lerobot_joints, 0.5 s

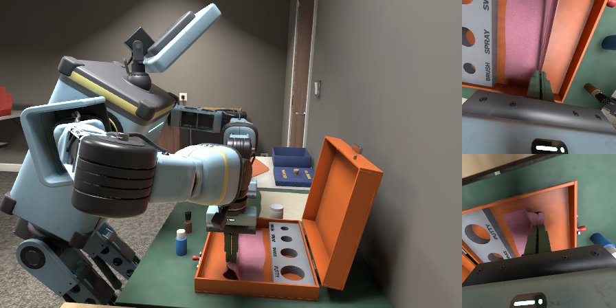R joints 128 61 -112 126 -95 76 -21, 408 -274 58, 1 0 -100, -100 7 -1, 2. L joints 114 3 -94 95 84 -78 -2, 420 -93 60, -1 -13 -99, -100 7 0, 2. Torso joints 375. Base. Camera 412 -912 476, -1 97 -25, 100 2 2
{"right_j1.pos": 128.3, "right_j2.pos": 61.2, "right_j3.pos": -112.3, "right_j4.pos": 126.5, "right_j5.pos": -95.4, "right_j6.pos": 75.8, "right_j7.pos": -20.9, "right_grip.pos": 2, "left_j1.pos": 114.0, "left_j2.pos": 3.5, "left_j3.pos": -94.5, "left_j4.pos": 95.1, "left_j5.pos": 84.3, "left_j6.pos": -78.0, "left_j7.pos": -1.7, "left_grip.pos": 2, "t1.pos": 375.0, "forward.pos": 0.0, "left.pos": 0.0, "turn_left.pos": 0.0}

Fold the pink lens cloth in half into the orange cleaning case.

{"right_j1.pos": 124.9, "right_j2.pos": 63.3, "right_j3.pos": -116.2, "right_j4.pos": 133.6, "right_j5.pos": -103.5, "right_j6.pos": 73.0, "right_j7.pos": -14.2, "right_grip.pos": 3, "left_j1.pos": 111.1, "left_j2.pos": 4.0, "left_j3.pos": -98.3, "left_j4.pos": 102.5, "left_j5.pos": 79.0, "left_j6.pos": -75.5, "left_j7.pos": 6.2, "left_grip.pos": 0, "t1.pos": 374.5, "forward.pos": 0.1, "left.pos": 0.1, "turn_left.pos": 0.0}
